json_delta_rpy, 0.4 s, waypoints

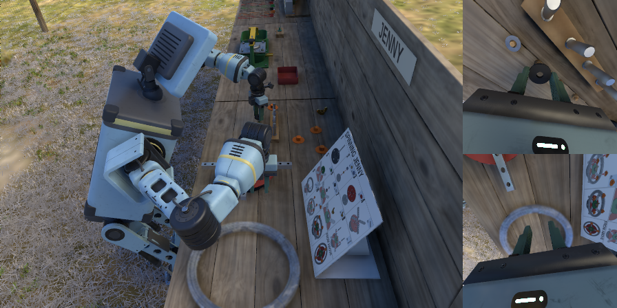R 402 -327 1047, 0 -1 -100, 97 -25 0, 34. L 552 316 901, 0 -1 -100, 27 -96 1, 41. Base. Camera 239 -1089 1811, 9 78 -62, 98 -18 -8

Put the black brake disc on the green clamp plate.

{"right": {"position": {"x": -0.3, "y": -0.6, "z": -0.3}}, "left": {"position": {"x": -50.9, "y": -133.5, "z": 65.0}, "rotation": {"roll": 0.1, "pitch": 0.0, "yaw": 0.0}, "grip": 0.28}, "base": {"forward": 0.0, "left": 0.1, "turn_left": 0.0}}
